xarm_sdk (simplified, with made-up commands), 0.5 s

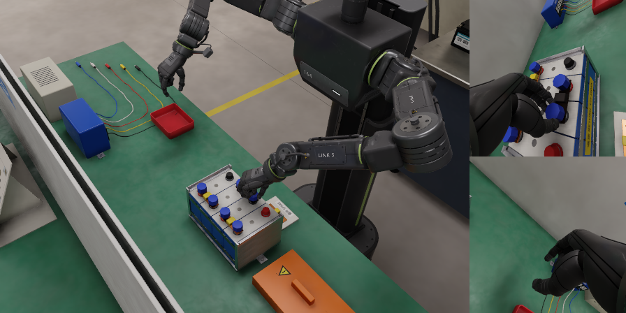R 465 -285 269, 0 0 -100, 100 1 0, 21, tips 13 16 105, 13 62 105, 5 36 62, -9 34 56, -18 33 50. L 462 104 153, -1 0 -100, -68 74 1, 18, tips 10 -24 104, 20 -55 105, 4 -53 105, -8 -36 47, -18 -35 42. Base. Camera 959 684 1055, -42 -57 -71, -80 60 0
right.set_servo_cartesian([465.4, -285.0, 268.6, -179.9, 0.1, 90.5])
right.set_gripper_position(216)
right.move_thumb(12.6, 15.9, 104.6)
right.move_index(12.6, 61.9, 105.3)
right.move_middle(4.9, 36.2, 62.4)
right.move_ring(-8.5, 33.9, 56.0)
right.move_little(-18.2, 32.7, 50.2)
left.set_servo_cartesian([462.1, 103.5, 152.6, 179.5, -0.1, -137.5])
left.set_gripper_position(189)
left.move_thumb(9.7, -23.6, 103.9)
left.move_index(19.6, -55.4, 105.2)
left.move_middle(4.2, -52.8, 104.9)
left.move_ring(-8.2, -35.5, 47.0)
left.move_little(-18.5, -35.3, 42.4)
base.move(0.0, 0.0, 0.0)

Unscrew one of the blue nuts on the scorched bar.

right.set_servo_cartesian([465.2, -285.7, 268.6, -179.9, 0.0, 90.5])
right.move_thumb(12.5, 16.1, 104.6)
right.move_index(13.1, 62.1, 105.6)
right.move_middle(4.9, 36.2, 61.9)
right.move_ring(-8.6, 34.0, 56.3)
right.move_little(-18.0, 32.7, 50.3)
left.set_servo_cartesian([461.5, 103.1, 154.0, 179.9, 0.2, -81.1])
left.set_gripper_position(31)
left.move_thumb(17.6, -43.5, 97.9)
left.move_index(18.2, -45.2, 102.2)
left.move_middle(4.4, -44.6, 101.5)
left.move_ring(-8.3, -35.5, 46.9)
left.move_little(-18.2, -35.3, 42.3)
base.move(-0.1, 0.1, 0.0)
